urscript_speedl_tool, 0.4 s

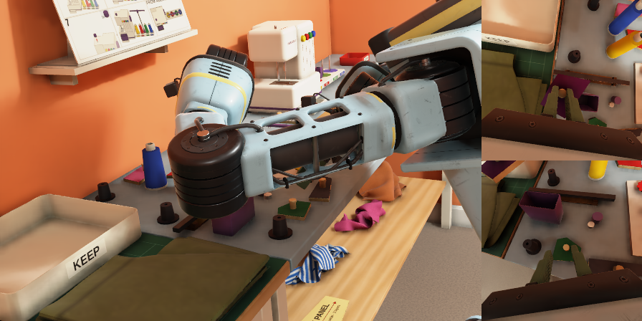R 82 471 1133, -63 78 4, 6 0 100, 36. L -120 398 1060, -34 91 22, 55 0 84, 14. Base. Camera 551, -3 35 94, 100 10 0

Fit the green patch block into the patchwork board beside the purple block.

speedl(in_tool([-0.012, 0.000, 0.021, 0.00, 0.00, 0.00]), a=5) # right
rq_move(171) # right
speedl(in_tool([0.000, 0.000, 0.000, 0.00, 0.00, 0.00]), a=5) # left
rq_move(254) # left
set_base([0.000, 0.000, 0.000])
